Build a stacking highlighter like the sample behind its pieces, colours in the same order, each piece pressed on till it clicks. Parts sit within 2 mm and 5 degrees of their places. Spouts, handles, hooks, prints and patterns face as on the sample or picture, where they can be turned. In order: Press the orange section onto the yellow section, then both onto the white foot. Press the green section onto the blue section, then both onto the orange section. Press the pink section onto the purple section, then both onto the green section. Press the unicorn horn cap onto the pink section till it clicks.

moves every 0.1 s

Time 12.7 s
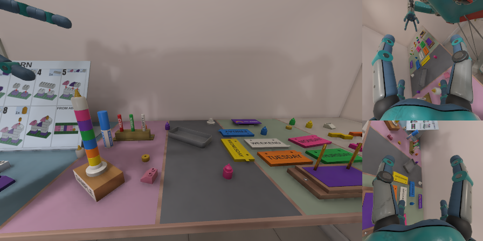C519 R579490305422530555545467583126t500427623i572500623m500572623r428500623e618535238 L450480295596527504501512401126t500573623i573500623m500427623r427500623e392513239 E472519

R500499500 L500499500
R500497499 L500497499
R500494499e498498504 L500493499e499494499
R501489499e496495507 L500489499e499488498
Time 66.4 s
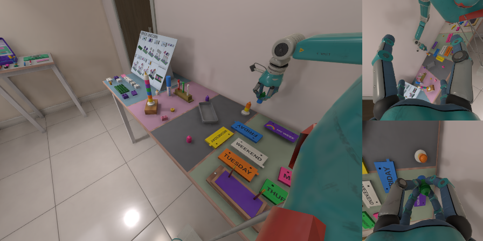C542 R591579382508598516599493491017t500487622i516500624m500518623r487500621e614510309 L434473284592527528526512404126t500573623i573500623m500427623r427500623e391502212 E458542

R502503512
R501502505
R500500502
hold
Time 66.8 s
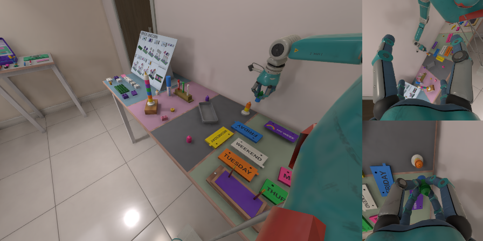C542 R592580386508598516599493491017t500487622i516500624m500518623r487500621e611510311 L434473284592527528526512404126t500573623i573500623m500427623r427500623e391502212 E458542

hold
hold
hold
R496502504
R491504509
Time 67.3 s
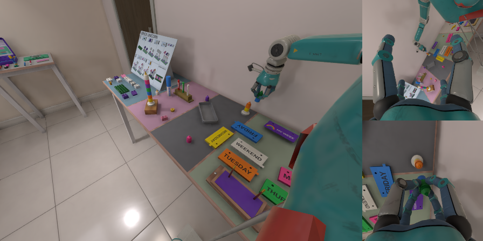C542 R591581387508598516599493491017t500487622i516500624m500518623r487500621e610510312 L434473284592527528526512404126t500573623i573500623m500427623r427500623e391502212 E458542

R489507512
R490509511
R494510506
R498510502
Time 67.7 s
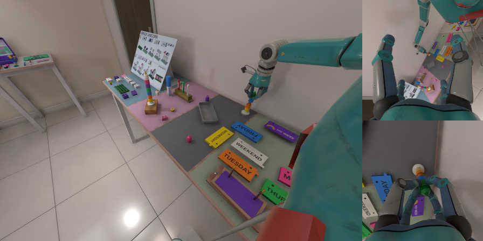C542 R587585391508598516599493491017t500487622i516500624m500518623r487500621e604513316 L434473284592527528526512404126t500573623i573500623m500427623r427500623e391502212 E458542

R500508500
R500505500
R500504499
R501504499
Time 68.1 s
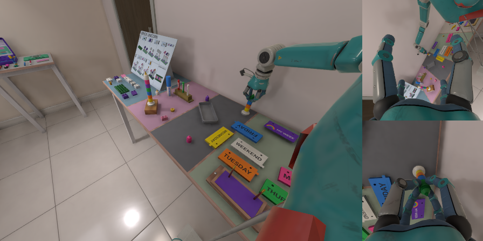C542 R586588391508598516599493491017t500487622i516500624m500518623r487500621e603514317 L434473284592527528526512404126t500573623i573500623m500427623r427500623e391502212 E458542

R501504499
R501506499t500518489i470499480m500472483r523499485
R501508499t500520487i467499477m500469480r526499482
R502510499t500522485i465499473m500466476r528499479
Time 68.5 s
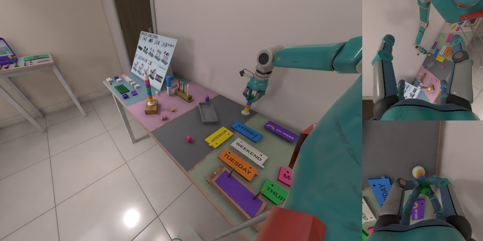C542 R586589392508598517599493491016t500488622i516500624m500517623r487500621e602514317 L434473284592527528526512404126t500573623i573500623m500427623r427500623e391502212 E458542

R502512499i465499474r528499480
R502514499
R502514498
R502514498
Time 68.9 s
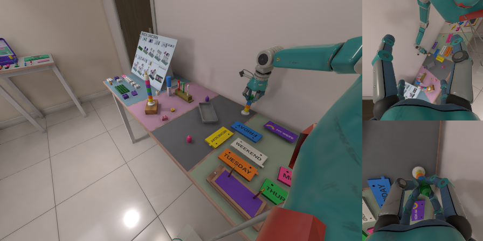C541 R587589393508598517599493491016t500488622i517500623m500517622r487500621e602514318 L434473284592527528526513404126t500573623i573500623m500427623r427500623e392502213 E458542

hold
hold
R502516499
R502518499
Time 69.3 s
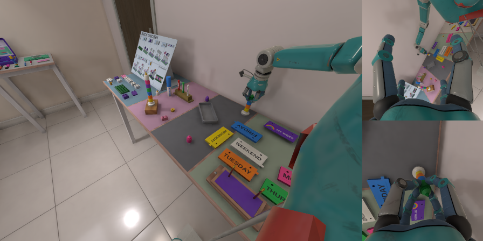C541 R587589393508598517599493491016t500488622i517500623m500517622r487500620e601515318 L434473284592527528526513404126t500573623i573500623m500427623r427500623e392502213 E458542

R502517498499500500500
hold
hold
hold
hold
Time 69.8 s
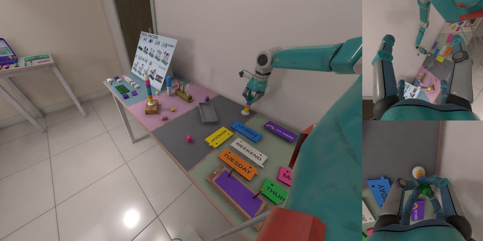C541 R587589393509598517599493491016t500488621i517500623m500517622r487500620e601515318 L434473284592527528526513404126t500573623i573500623m500427623r427500623e392502213 E458542

R502517497
R502518497
hold
R503519497
hold
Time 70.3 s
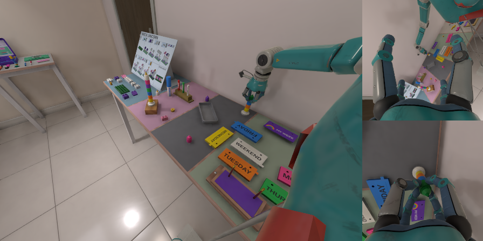C541 R587589393509598518599493491016t500488621i517500623m500517622r487500620e601515318 L434473284592527528526513404126t500573623i573500623m500427623r427500623e392502213 E458542

hold
R502514496t500511494i480500490m500481491r515500492
R502509495t500500501i499500500m500499500r501500500
R502505497t500499500i501500500m500501500r499500500e499503497
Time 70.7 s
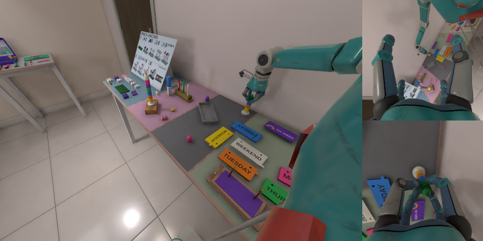C542 R586589392509598517599493491017t500487622i517500624m500518623r487500621e602514317 L434473284592527528526512404126t500573623i573500623m500427623r427500623e391502212 E458542

R502501498t500498500i502500500m500502500r497500500e498503499
R501500499t500497499i503500500m500503500r497500500
R501498499t500491500i508500499m500508500r491500501
R501489499t500487500i509500499m500509500r488500502
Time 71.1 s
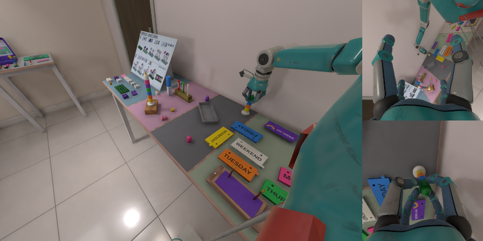C542 R586589391509598516599493491023t500485622i520500624m500521623r484500621e602515316 L434473284592527528526512404126t500573623i573500623m500427623r427500623e391502212 E458542

R501477499t500490501i506500499m500506500r491500502
R499469498501499501500t500495501m500502501
R497467496502499502500r498500501
R490472490503498503500m500499500
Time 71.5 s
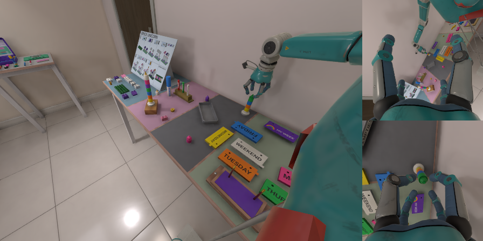C542 R586578391507598518600494492041t500473623i527500623m500527623r475500623e608510315 L434473284592527528526512404126t500573623i573500623m500427623r427500623e391502212 E458542

R483480482504497505500e516499483
R473488474506496507500i499500500e515507475
R466496468508496508500e513511471
R462502466509495509500e509515469
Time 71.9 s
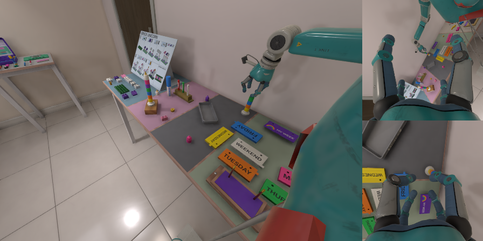C542 R575572381497596527600504497040t500474623i527500623m500526623r474500623e615511305 L434473284592527528526512404126t500573623i573500623m500427623r427500623e391502212 E458542

R460507466509494509500
R459509468507495507500
R458512468505495505500
R458513470501494503500
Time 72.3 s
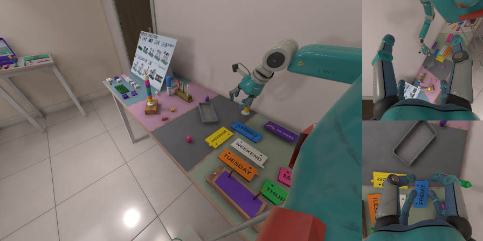C542 R556576367484592537599515506040t500474623i526500623m500526623r474500623e614519295 L434473284592527528526512404126t500573623i573500623m500427623r427500623e391502212 E458542

R458514471497494500500e481520498
R458514473493495496500e474520507
R457515473490495494500e469519515
R456516475487495492500e462518520
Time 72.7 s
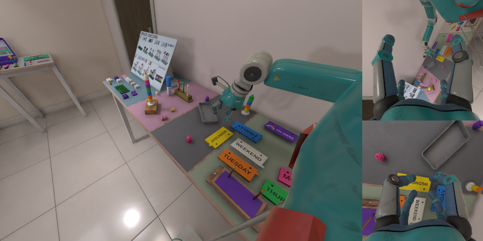C542 R537583354485595527598512513040t500474623i526500623m500526623r474500623e604528297 L434473284592527528526512404126t500573623i573500623m500427623r427500623e391502212 E458542

R457517476485496491500
R459516478486497492500
R463515481488497493500
R469514484490498494500
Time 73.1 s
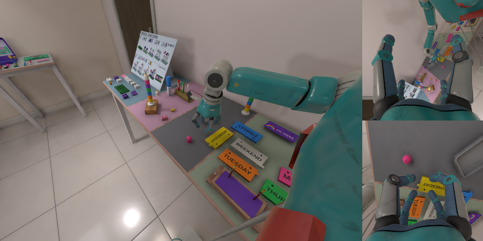C542 R519590344497600507598502517040t500474623i526500623m500526623r474500623e585534306 L434473284592527528526512404126t500573623i573500623m500427623r427500623e391502212 E458542

R475512488493499496500
R482509492496499498500e482501507
R490507495e493498507
R496504497
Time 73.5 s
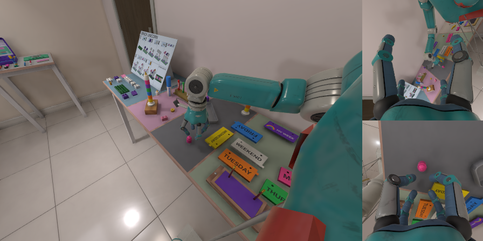C542 R511595340501600500598499519040t500474623i526500623m500526623r474500623e576535309 L434473284592527528526512404126t500573623i573500623m500427623r427500623e391502212 E458542

R499501498
hold
hold
hold
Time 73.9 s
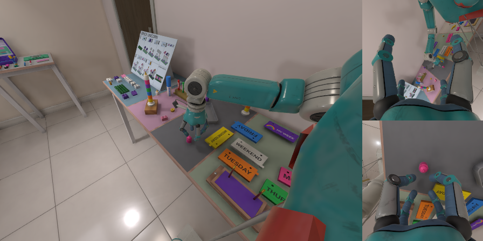C542 R510596340501600500598500519040t500474623i526500623m500526623r474500623e575535309 L434473284592527528526512404126t500573623i573500623m500427623r427500623e391502212 E458542

R495507504
R491515508500501501500
R490520508
R494523505
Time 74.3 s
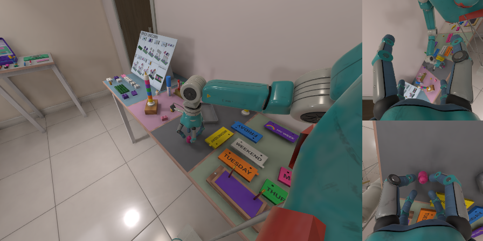C542 R507603342500600499598500518040t500474623i526500623m500526623r474500623e571535310 L434473284592527528526512404126t500573623i573500623m500427623r427500623e391502212 E458542

R497520502
R499513500
R500507500
R501502500
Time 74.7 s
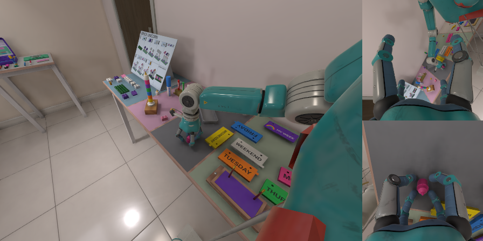C542 R506609343500600499598500518040t500474623i526500623m500526623r474500623e568536310 L434473284592527528526512404126t500573623i573500623m500427623r427500623e391502212 E458542

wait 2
R500499499
Rt500504500i496500500m500496500r504500500
Rt500505500r505500500
Rt500505500i496500500m500496500r505500500
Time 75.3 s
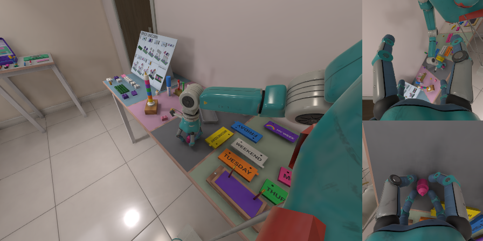C542 R506609343500600499598500518035t500476623i524500623m500524623r476500623e568536310 L434473284592527528526512404126t500573623i573500623m500427623r427500623e391502212 E458542

Rt500505500i495500500m500496500r505500500
Rt500505500m500496500r505500500
Rt500505500i495500500m500496500r505500500
Rt500505500i495500500m500495500r505500500
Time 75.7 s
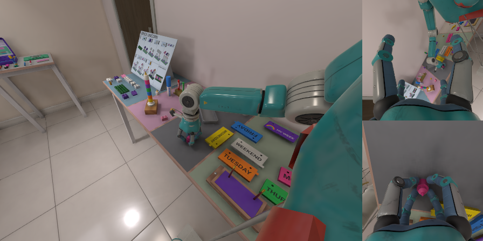C542 R506609343500600499598500518024t500482623i519500623m500520623r482500623e568536310 L434473284592527528526512404126t500573623i573500623m500427623r427500623e391502212 E458542

Rt500505500i495500500m500495500r505500500
Rt500505500i495500500m500495500r505500500
Rt500505498i493500497m500493497r508500497
Rt500513492i480500488m500480488r520500487
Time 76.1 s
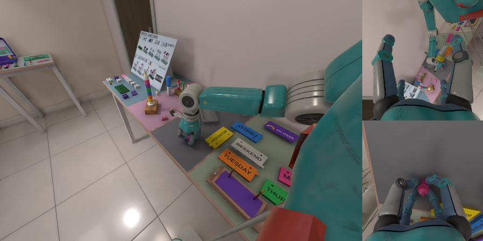C542 R506609343500600500598500518019t500485624i517500624m500518624r484500624e568536310 L434473284592527528526512404126t500573623i573500623m500427623r427500623e391502212 E458542

Rt500521485i469500478m500469478r531500477
R501497500t500523484i468500476m500468477r532500475
R501489500501500500500t500522485i469500477m500469478
R501479500501501501500r531500477
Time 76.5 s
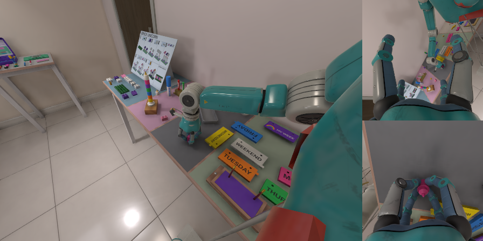C542 R506608343500600500598500518016t500487622i515500622m500516622r486500622e569536310 L434473284592527528526512404126t500573623i573500623m500427623r427500623e391502212 E458542

R504469501503502502500t500521486e514498499
R508462503506504503500e520497498
R515458507508506504500e526494498
R522457511509507504500e531492498
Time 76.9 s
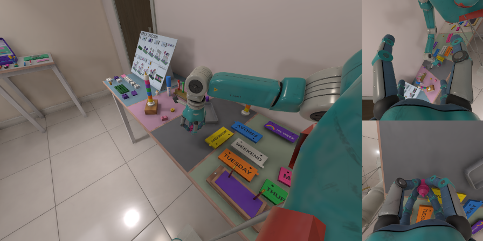C542 R510592345495600508599504512016t500487622i515500622m500516622r486500622e578534309 L434473284592527528526512404126t500573623i573500623m500427623r427500623e391502212 E458542

R528460513510508505500e535491495
R531464514510508507500e537490491
R535468514511509508500
R538471514511509508500
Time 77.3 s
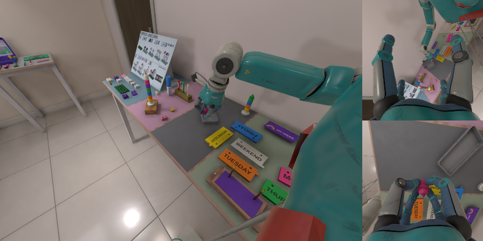C542 R523576352488596525599513501016t500487622i515500622m500516622r486500622e594529305 L434473284592527528526512404126t500573623i573500623m500427623r427500623e391502212 E458542

R540474513511509508500
R542477512512509509500
R544480511512509510500e537487464
R545482509511508510500e533487459
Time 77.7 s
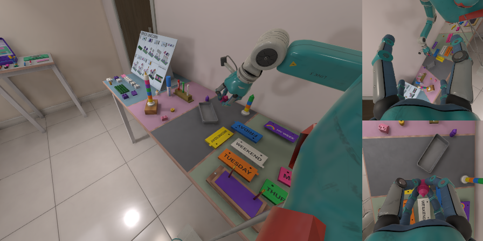C542 R541566358480588543596527490016t500487622i515500622m500516622r486500622e611523293 L434473284592527528526512404126t500573623i573500623m500427623r427500623e391502212 E458542

R546484507510508510500
R547486505510508511500
R548489503510507511500
R549491501509506510500
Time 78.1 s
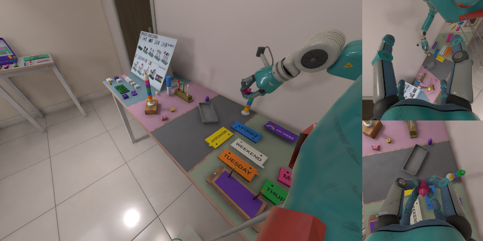C542 R562560361472576558589544485016t500487622i515500622m500516622r486500622e623516274 L434473284592527528526512404126t500573623i573500623m500427623r427500623e391502212 E458542

R545493499508505508500
R541495497507505507500
R534497495505504506500
R527498495503502505500
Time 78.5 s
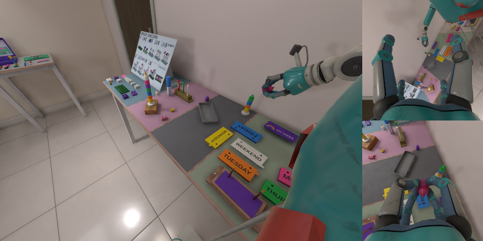C542 R580558360468567567582555484016t500487622i515500622m500516622r486500622e629508261 L434473284592527528526512404126t500573623i573500623m500427623r427500623e391502212 E458542

R520500496502501503500
R514501496502501502500
R507500497501501501500
hold
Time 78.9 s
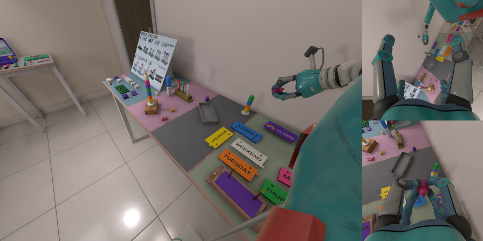C542 R586558358467564570580558484016t500487622i515500622m500516622r486500622e632503258 L434473284592527528526512404126t500573623i573500623m500427623r427500623e391502212 E458542

hold
hold
B502500500
B509500500
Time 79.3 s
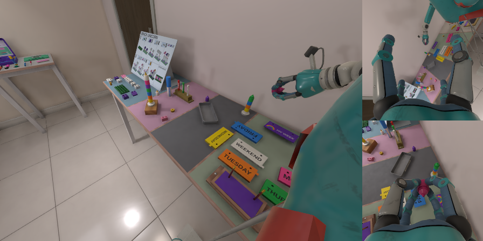C542 R586558358467564570580558484016t500487622i515500622m500516622r486500622e631503258 L434473284592527528526513404126t500573623i573500623m500427623r427500623e391502212 E458542

B520500500
B530500499
R498500503 B538500499
B547500499
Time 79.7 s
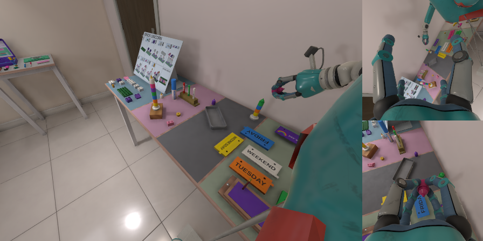C542 R586558358467564570580558484016t500487622i515500622m500516622r486500622e633503256 L434473284592527528526512404126t500573623i573500623m500427623r427500623e393502210 E458542

B554500498
B560500498
B565500497
B566499497
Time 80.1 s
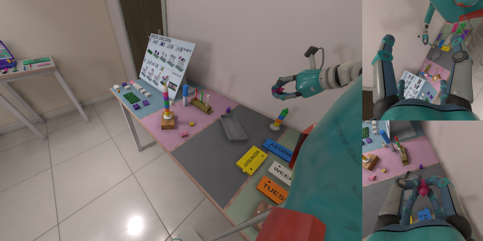C542 R586558358467564569580558484016t500487622i515500622m500516622r486500622e634503255 L434473284592527528526512404126t500573623i573500623m500427623r427500623e394502209 E458542

B567499497
B565499499
B562499501
B558499501
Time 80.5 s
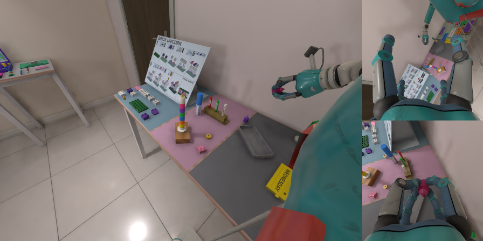C542 R586558358467564569580558484016t500487622i515500622m500516622r486500622e634503256 L434473284592527528526512404126t500573623i573500623m500427623r427500623e394502209 E458542

B552499501
B544499502
B536499502
B526499503
